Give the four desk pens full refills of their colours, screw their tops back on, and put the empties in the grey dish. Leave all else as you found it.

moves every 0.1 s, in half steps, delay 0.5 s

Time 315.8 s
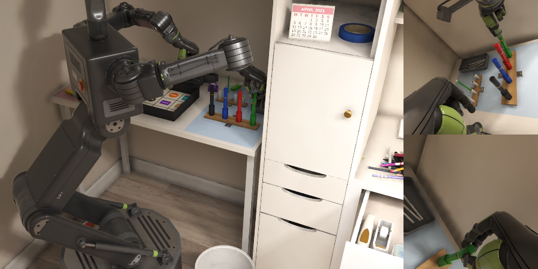C533 R550712652500600499597500524006t514537624i524557626m506558624r490541557l478541552e525638570 L487700683500600500401500483008t515470625i516437626m506457574r490460566l478461559e417664739

R500454500502462500500
R498464500500480500500
hold
Rt503512496m500495497
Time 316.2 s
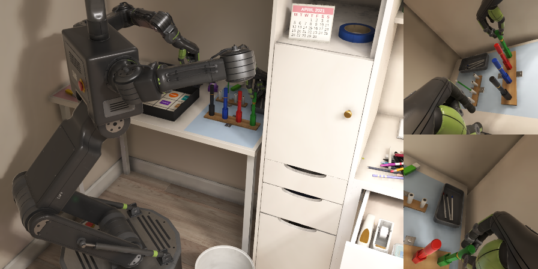C533 R550711651500600500561500579006t514536624i524556625m506558624r490542556l478542551e525640559 L487700683500600500401500483008t515470625i516437626m506457574r490460566l478461559e417664739

Rt503511496i498492497
Rt503510497i498493497m500496498
Rt503511496i498492497
Rt503515495i498491497m500494498
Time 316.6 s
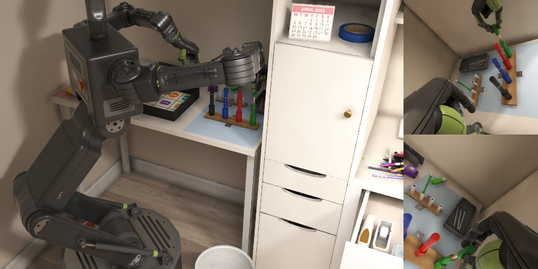C533 R550705651500600500541500591006t515536624i524557625m506558625r490543556l478542551e524640557 L487700683500600500401500483008t515470625i516437626m506457574r490460566l478461559e417664739

R498498500t504516494i497490496m500493497
Rt504517494
Rt504516494
Rt504516495
